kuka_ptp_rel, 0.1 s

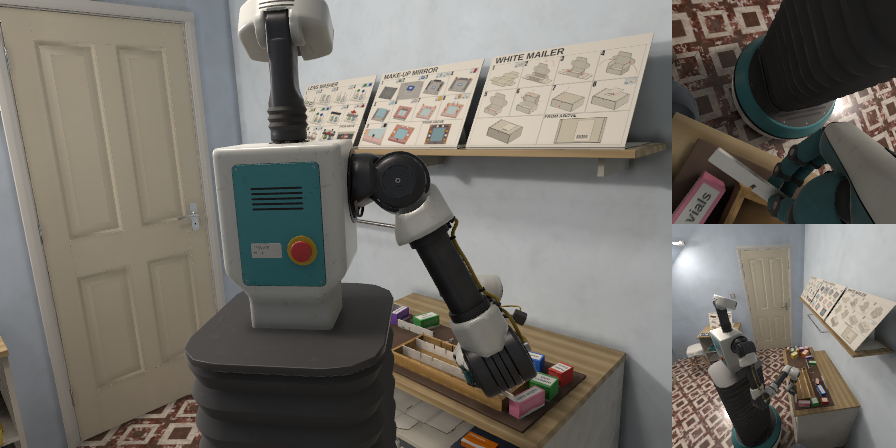R joints -15 28 115 35 -102 -120, 267 -362 86, 32 -35 -88, -59 65 -47, 0, tips 15 40 124, 23 55 125, 7 55 126, -10 41 62, -22 40 56. Torso joints 460. Base. Camera -791 -233 699, 96 19 -21, 19 -98 -6

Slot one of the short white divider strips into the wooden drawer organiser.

PTP_REL {A1 1.68, A2 1.06, A3 -1.83, A4 3.39, A5 0.01, A6 3.28}
GRIP(0.0)
